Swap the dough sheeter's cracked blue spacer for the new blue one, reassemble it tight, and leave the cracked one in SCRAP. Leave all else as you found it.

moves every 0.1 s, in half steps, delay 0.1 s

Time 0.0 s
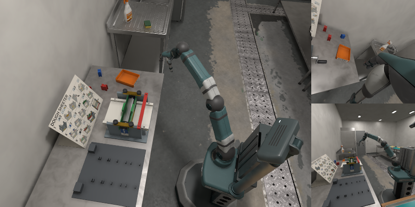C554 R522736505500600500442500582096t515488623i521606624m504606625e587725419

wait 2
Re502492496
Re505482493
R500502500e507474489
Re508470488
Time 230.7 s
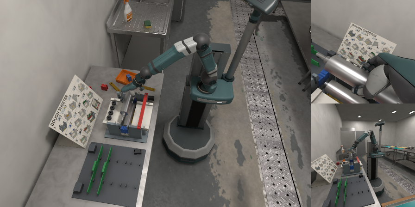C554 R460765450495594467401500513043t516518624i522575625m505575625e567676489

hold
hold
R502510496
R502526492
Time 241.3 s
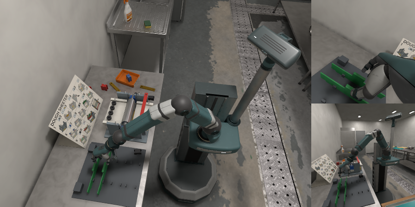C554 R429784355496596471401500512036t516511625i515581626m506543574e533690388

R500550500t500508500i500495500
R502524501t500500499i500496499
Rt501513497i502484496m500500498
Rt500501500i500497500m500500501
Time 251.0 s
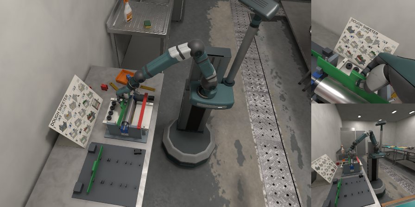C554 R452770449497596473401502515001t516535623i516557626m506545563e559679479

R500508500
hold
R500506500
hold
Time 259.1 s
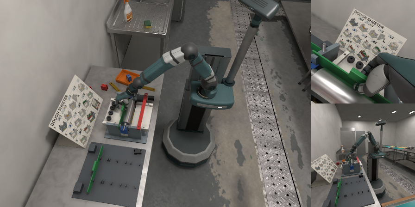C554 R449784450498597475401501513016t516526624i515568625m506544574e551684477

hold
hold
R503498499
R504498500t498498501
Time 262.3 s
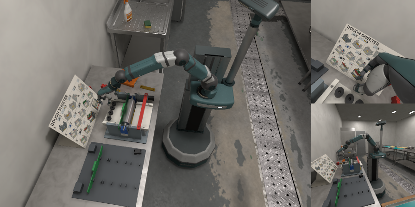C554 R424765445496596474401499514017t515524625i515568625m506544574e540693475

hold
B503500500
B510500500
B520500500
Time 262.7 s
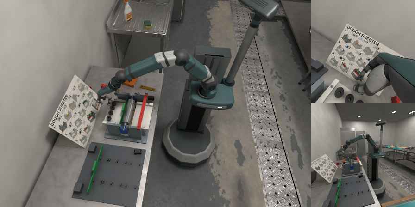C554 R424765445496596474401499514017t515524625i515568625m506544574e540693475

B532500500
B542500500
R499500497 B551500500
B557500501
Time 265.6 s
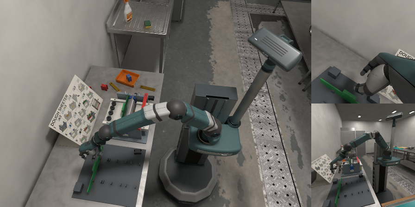C554 R414774356496596474401499513017t515524625i515568625m506544574e527695386

R500602500
R500582500
R500558500
R500530500
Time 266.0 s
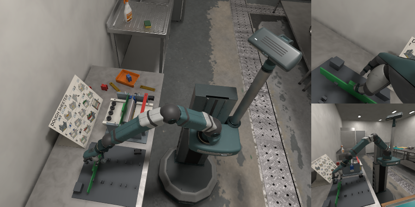C554 R414794355496596474401499513017t515524625i515568625m506544574e521702385

hold
hold
hold
hold
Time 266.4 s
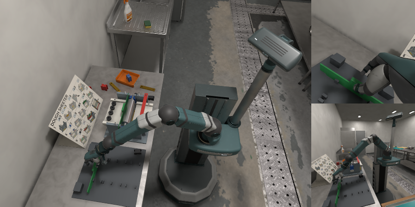C554 R414798355496596474401499513017t515524625i515568625m506544574e520704384

R500518509
R500534516502500501500t501507500i500495500
R500540512
R500532504t500507500i500495500
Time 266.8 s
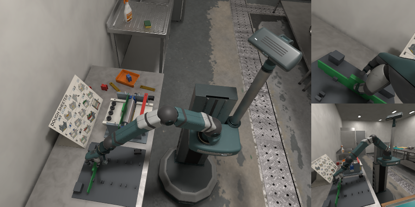C554 R414802357495597474401499513015t515525625i515567626m506544574e519705385

R502520501t500506500i500494500
Rt500506500i501494500
Rt500506500i501494500
Rt500506500i501494500
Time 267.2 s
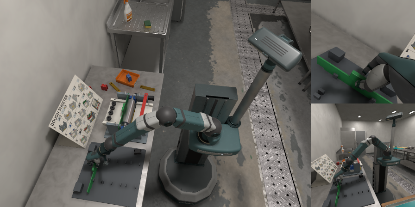C554 R414806358495597475401499513003t515534625i516560626m506543574e518707385

Rt500504499i500496499
Rt500508497i501492497m500500498
R500498500t501512495i502488495m500500497
R500484500t501513495m500500497
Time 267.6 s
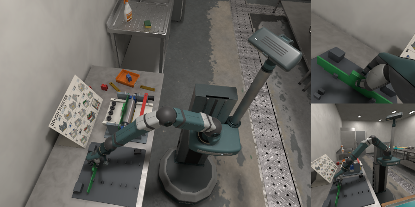C554 R414806358495597475401499513000t515536625i516558626m506544573e518707385

R500466500t501514495i502487495m500500497
R500452500i502487496m500500497
R500442500m500500497
R504430500m500500497
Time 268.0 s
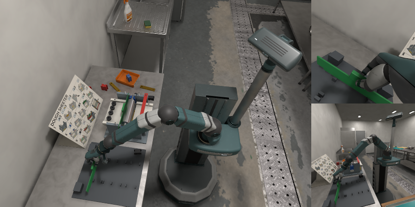C554 R414799358495597475401499513000t515536624i516558626m506544570e520704385

R512420502501500498500
R530418508t502513496m500500497
R547424510
R563434514
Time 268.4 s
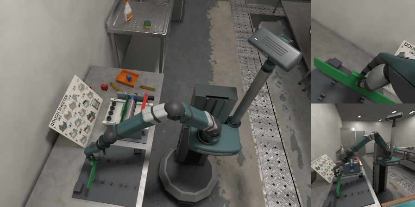C554 R418783359496597475401499513000t515536624i516558626m506544566e526696386

R575442517m500500497
R581448520
R581450520
R580450517498502499500m500501499
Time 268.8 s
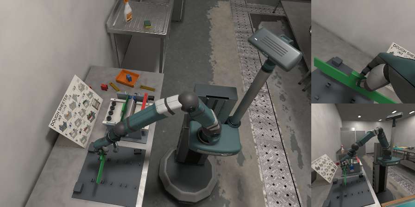C554 R432772362495597475401499513000t515536624i516558626m506544564e541684390

R580448517
R579448519
R574452519501500498500
R560462515
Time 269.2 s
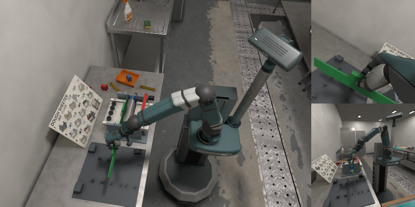C554 R451760366495597474401498515000t515536624i516558626m506545563e559675393

R543472510
R523486504
hold
hold
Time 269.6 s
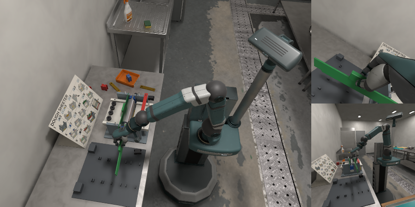C554 R459755368495597475401499515000t515536624i516558626m506545563e570672395

hold
hold
B499500500
B494500500
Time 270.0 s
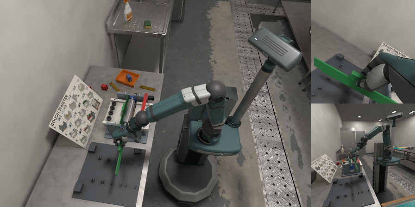C554 R458755368495597475401499514000t515536624i516558626m506545563e570672395

B483500500
B470500500
B458500500
B449500500
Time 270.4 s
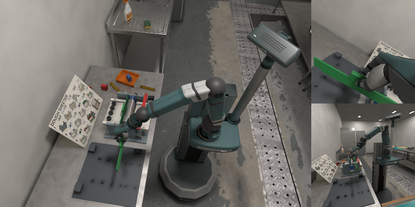C554 R459756376495597475401499514000t515536624i516558626m506545563e571672402

B441500500
Rt503513496i502487495 B436500500
B433500500
B433500500
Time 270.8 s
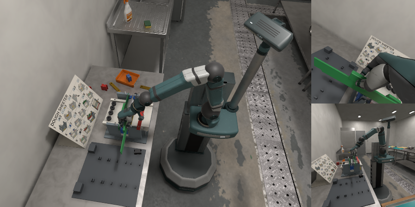C554 R462755402495597475401499514000t515536625i516558626m506545563e573672425

B435500500
B441500500
B448500500
B458500500
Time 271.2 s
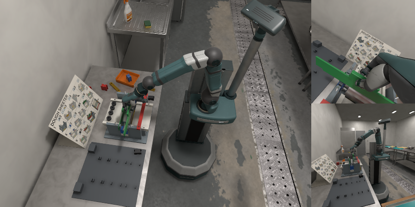C554 R465755425495597475401499514000t516536625i516558626m506545563e576672452

B469500500
B481500500
hold
hold
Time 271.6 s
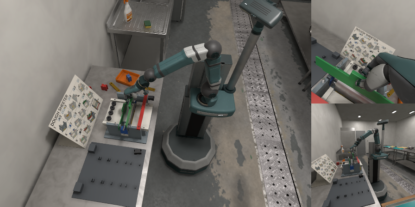C554 R466755439495597475401499514000t516536625i516558626m506545563e578672466

hold
hold
hold
hold
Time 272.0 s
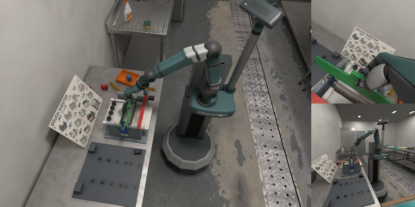C554 R466755439495597475401499514000t516536625i516558626m506545563e578672466

hold
hold
R504510518501502503500
R507520533504502505500
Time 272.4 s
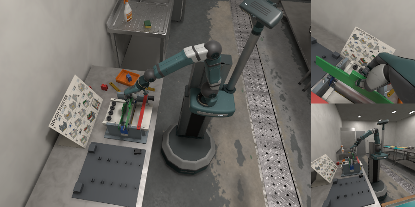C554 R466756439495597475401499515000t516536625i516558626m506545563e578672466

R506528535504502505500
R504534530503502504500
R502540517
R501538507502500501500
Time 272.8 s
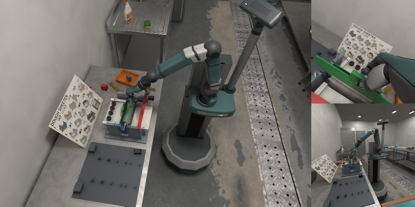C554 R467762446492597477401496516000t516536625i516558626m506545563e578672467

R499524502
hold
hold
hold
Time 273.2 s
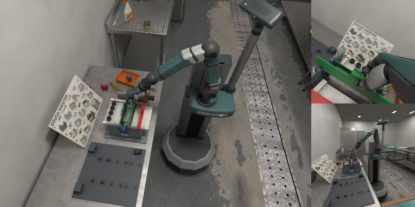C554 R467766446492597477401495516000t516536625i516558626m506545563e576672467

R502504501
R502508501501500503500
R504508500
R505506498
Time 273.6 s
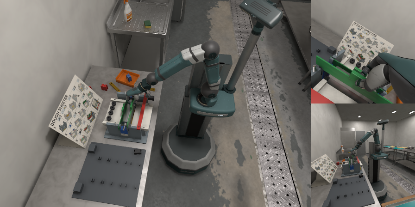C554 R468768446491597478401494516000t516536625i516558626m506545563e576672467

R498504499500500500500
R493504501
R497504501
R505504498
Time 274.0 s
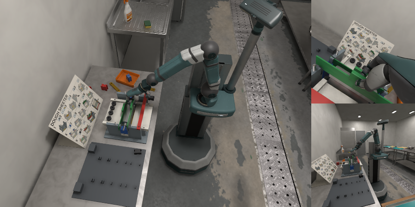C554 R467769446491597478401494516000t516536625i516558626m506545563e575673467

R503504499
R495504502
R497506501
R504506500
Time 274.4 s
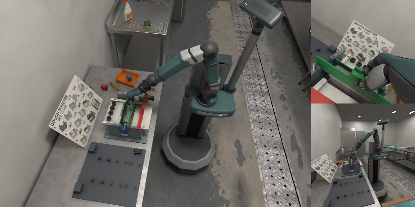C554 R467770446491597478401494516000t516536625i516558626m506545563e574673467

R504506500
R500506500
hold
R500502500
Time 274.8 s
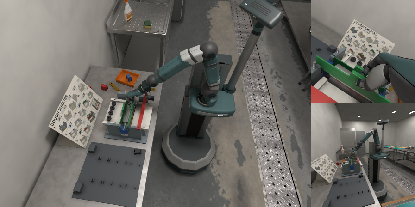C554 R467771446491597478401494516000t516536625i516558626m506545563e574673466

hold
R500500500
R500502500
R498512499
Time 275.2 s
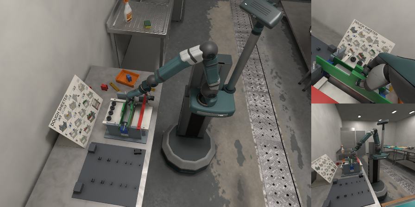C554 R467771446491597478401494516000t516536625i516558626m506545563e573673466

R497524501
R497532501
R500534500
R502528501
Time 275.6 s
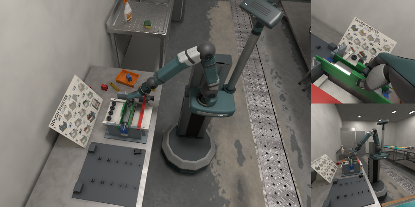C554 R467777446491597478401495516000t516536625i516558626m506545563e570674466

R500518500
R500510500
hold
hold
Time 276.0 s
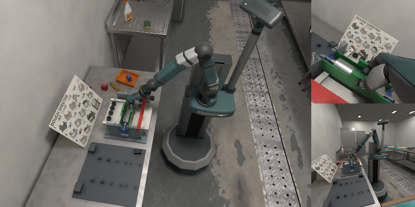C554 R467780446491597478401494516000t516536625i516557626m506545563e568675466

hold
hold
hold
hold
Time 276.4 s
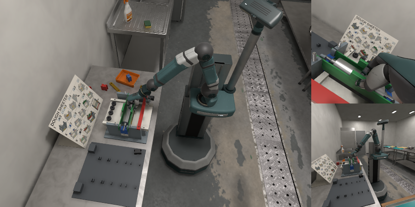C554 R467780446491597478401494516000t516536625i516557626m506545563e568675466

Rt501509497i501491497
Rt500502499i500498499
Rt500498500i500502500
Rt500497500i500504500
Rt500494500i499506500m500500501
Rt500489500i499511500m500498504
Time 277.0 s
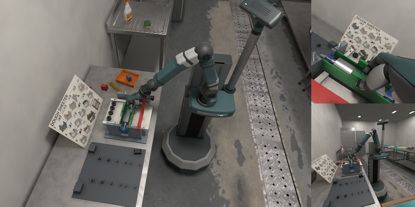C554 R467780446491597478401494516005t516533625i516560626m506545563e568675466

Rt499492500i499508500m500499507
Ri500504500m500499505
hold
Rm500500502
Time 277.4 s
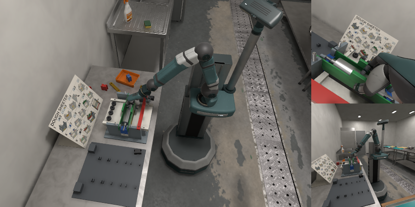C554 R467780446491597478401494516017t515525625i515569626m507543569e568675466

R500494500502498501500m500500502
R500472496505492503500m500500502
R502452488511484504500t500495500i499505500m500500502
R508450473515476506500m500500502
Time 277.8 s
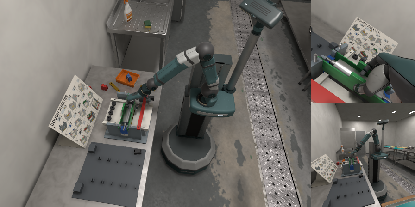C554 R467778446491597479401493513017t515524625i515569626m507543571e569674466

R510460457517470507500i500505500m500500502
R511476447518468508500m500500502
R512490441517466507500m500500502
R514496437517466507500
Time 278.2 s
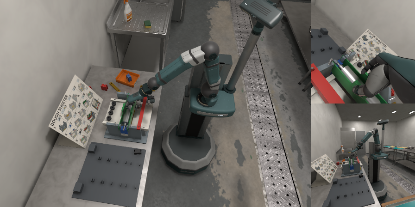C554 R469770439489599489401488492024t515520625i515574626m507543573e575673465

R516498438518466508500
R516498438517466510500
R517496436517466510500
R517496436516466509500
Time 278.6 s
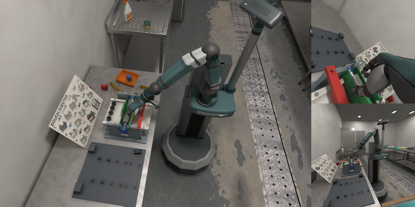C554 R472769426483599500408485463025t515520625i515574626m507543574e576673463

R517496436515466511500
R517496436516466511500
R517496436516466511500
R517498436516468513500
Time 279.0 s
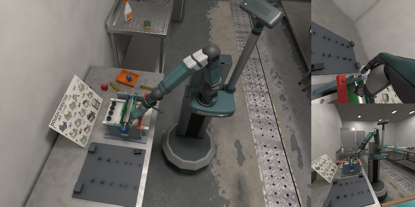C554 R475768413475597507422484440025t515520625i515574626m507543574e576673461

R517498436516468513500
R519496437516468513500
R519496437516468513500
R520498436515468515500
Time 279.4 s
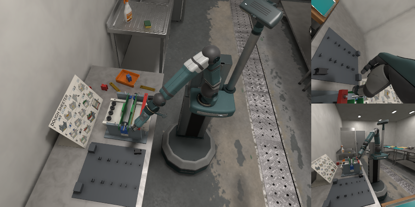C554 R478767401464593511440486421025t515520625i515574626m507543574e575673458

R520498436515468515500
R519498437515468515500
R519498437516468516500
R520498436515468518500
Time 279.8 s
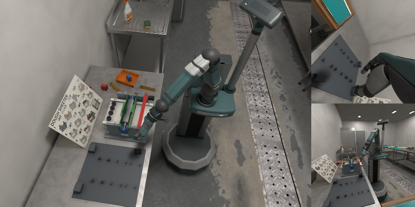C554 R481767388451586511461490408025t515520625i515574626m507543574e574674455

R520496436514468517500
R521498438514470517500
R518498443511472517500
R514498455508478514500
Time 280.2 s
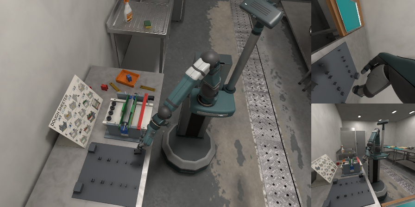C554 R484766375438578508484497401025t515520625i515574626m507543574e573675450

R511500467507484508500
R507498483
hold
hold
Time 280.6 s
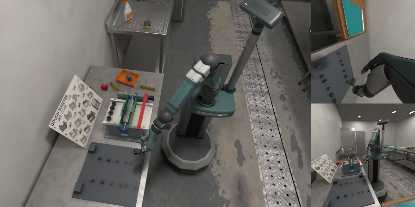C554 R486765370433574505493500400025t515520625i515574626m507543574e573676448

R500500500500500500500
B499500500
B495500500
B487500499
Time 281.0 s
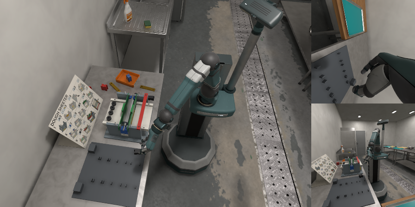C554 R486765370433574505493500400025t515520625i515574626m507543574e573676448

B477500499
B469500498
B461500498
B454500497
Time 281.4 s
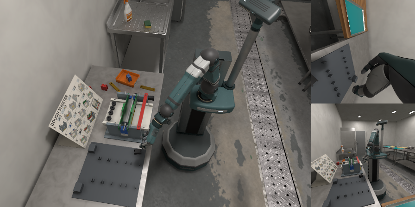C554 R486765381433574505493500400025t515520625i515574626m507543574e574676456

R502500501 B447500496
B442500496
B437500496
B433500496
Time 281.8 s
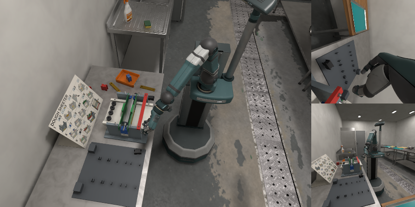C554 R488765404433574506492500400025t515520625i515574626m507543574e576676478

B429500495
B427500495
B426501495
B427501496
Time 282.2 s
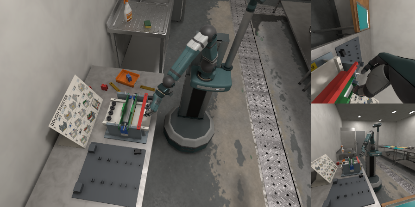C554 R491765435434574507490500400025t515520625i515574626m507543574e579676507

B429500497
B431500498
B434500496
B438500496
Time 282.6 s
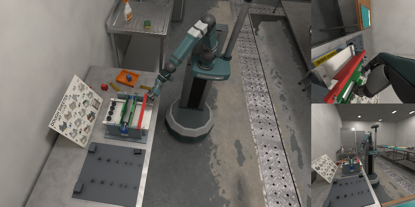C554 R494765466434574507489500401025t515520625i515574626m507543574e583676537

B443500497
B449500497
B456500497
B464500497
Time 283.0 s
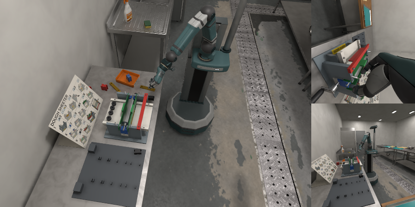C554 R496765488434574508489500401025t515520625i515574626m507543574e587676562

B472500498
B481500499
B489500499
hold
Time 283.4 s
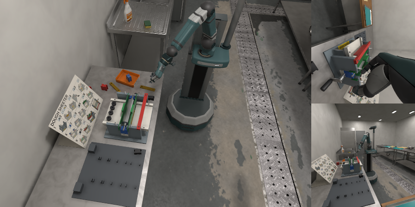C554 R497765501434574508488500401025t515520625i515574626m507543574e588676574

hold
hold
hold
hold
